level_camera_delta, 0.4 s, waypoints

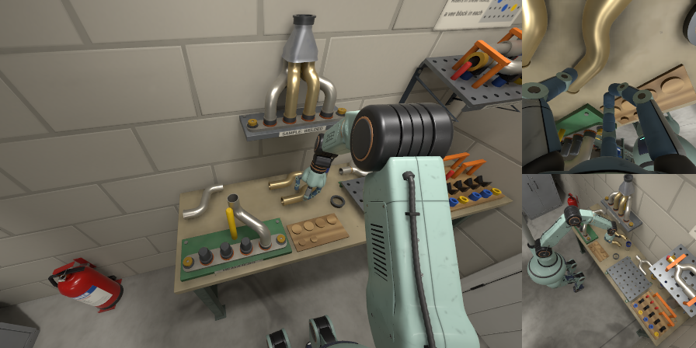R 190 628 502, -13 99 -8, 56 1 -83, 34, tips 0 -58 146, 7 4 147, -7 4 147. Base. Head -14 45. Camera 1461, 0 70 71, 100 0 0

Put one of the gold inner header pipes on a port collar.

R507512518505513507499t500500500i499500499m501500500 B500500500
